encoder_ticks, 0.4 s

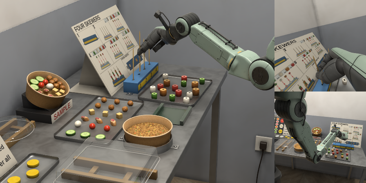R joints -6 21 92 -8 -55 69, 805 94 147, 54 51 -67, 70 -71 2, 0, tips 20 47 148, 22 66 150, 8 53 84, -14 49 75. Torso joints 636. Base. Camera -542 1154 672, 73 -56 -38, -62 -79 -2
1977,2286,3098,1957,1419,2834,0,20,47,148,22,66,150,8,53,84,-14,49,75,636,0,0,2048

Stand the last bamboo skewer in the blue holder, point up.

1972,2310,3075,1936,1387,2893,0,20,49,148,22,64,149,8,53,84,-14,49,76,636,0,0,2048
